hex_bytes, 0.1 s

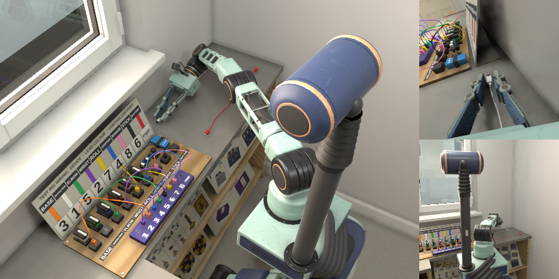R -174 1167 1176, -55 42 -72, -79 0 61, 19. Base. Camera 1187, 0 74 67, 100 0 0

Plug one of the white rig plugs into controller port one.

800800800800800800FFF800800800
